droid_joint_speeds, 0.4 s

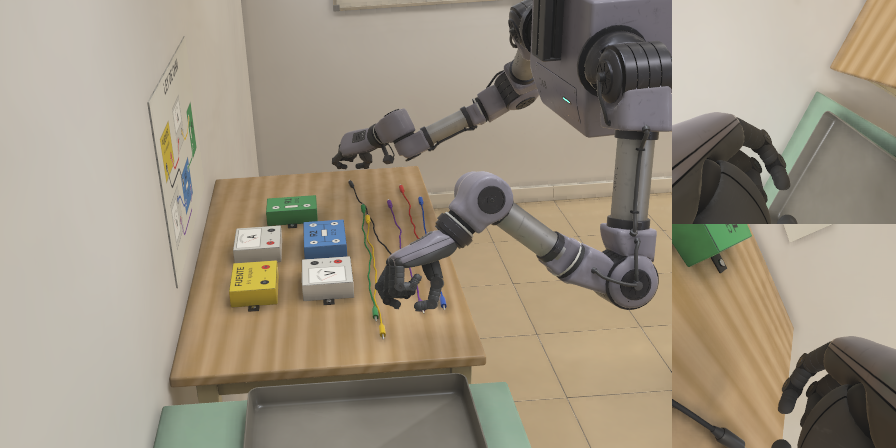R joints -21 49 86 -14 -37 44, 392 -668 59, 2 -56 -82, 96 -21 17, 10, tips 15 29 109, 22 64 109, 5 44 75, -11 40 67, -27 38 60. L joints 0 14 131 0 -83 -15, 461 359 207, 21 38 -90, -96 24 -12, 10, tips 16 -29 108, 22 -64 110, 5 -44 74, -11 -40 66, -27 -38 60. Torso joints 599. Base. Camera 704 1511 918, -11 -90 -42, -99 14 -6

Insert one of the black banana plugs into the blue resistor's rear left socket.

[0.21, -0.35, -0.55, -1.19, 0.24, 0.42, 0.89, 0.000, 0.000, 0.000, 0.000, 0.000, 0.000, 0.000, 0.000, 0.000, 0.000, 0.000, 0.000, 0.000, 0.000, 0.000, 0.00, -0.01, 0.00, -0.01, 0.00, -0.01, 0.89, 0.000, 0.000, 0.000, 0.000, 0.000, 0.000, 0.000, 0.000, 0.000, 0.000, 0.000, 0.000, 0.000, 0.000, 0.000, 0.000, 0.000, 0.000, 0.000]
